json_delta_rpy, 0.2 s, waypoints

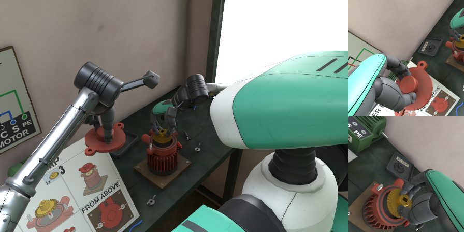R 497 -100 952, 0 -1 -100, 97 23 0, 17, tips 15 32 124, 24 64 126, 6 62 125, -10 42 56, -22 42 51. L 436 137 1128, 1 0 -100, -95 30 -1, 31, tips 16 -25 124, 24 -71 126, 5 -70 125, -10 -43 56, -22 -42 51. Base. Camera -48 386 1584, 57 -55 -61, -69 -72 2

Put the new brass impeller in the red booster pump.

{"right": {"position": {"x": -1.7, "y": 0.1, "z": -15.9}, "rotation": {"roll": 0.0, "pitch": 0.0, "yaw": -1.5}, "grip": 0.02, "thumb": {"thumb_x": 1.7, "thumb_y": 14.2, "thumb_z": -4.4}, "index": {"index_x": -1.3, "index_y": -8.4, "index_z": -2.5}, "middle": {"middle_x": -0.4, "middle_y": -6.4, "middle_z": -2.4}, "ring": {"ring_x": -0.1, "ring_y": 0.2, "ring_z": -0.1}, "little": {"little_x": 0.7, "little_y": -0.7, "little_z": 0.8}}, "left": {"position": {"x": -0.4, "y": -0.9, "z": 1.3}, "rotation": {"roll": -0.2, "pitch": -0.3, "yaw": 0.0}, "grip": 0.18, "thumb": {"thumb_x": 2.0, "thumb_y": -33.0, "thumb_z": -13.0}, "index": {"index_x": -1.9, "index_y": 19.3, "index_z": -6.1}, "middle": {"middle_x": 0.7, "middle_y": 15.4, "middle_z": -6.5}, "ring": {"ring_x": -0.1, "ring_y": -0.3, "ring_z": -0.3}, "little": {"little_x": 1.0, "little_y": 1.7, "little_z": 0.9}}}
